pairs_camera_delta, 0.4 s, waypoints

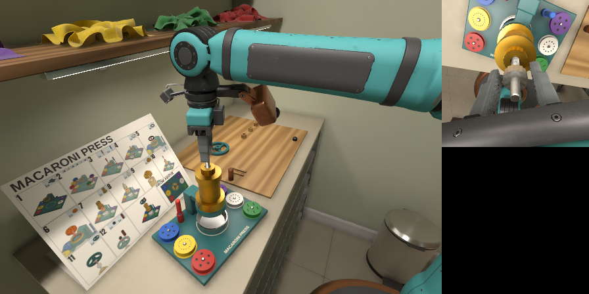R -34 11 541, 4 85 52, 13 -52 84, 38. Camera 559, -4 -85 -52

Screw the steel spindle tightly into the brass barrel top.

position x=+0 y=+0 z=+0 rotation rx=-1.8 ry=-46.7 rz=-28.9
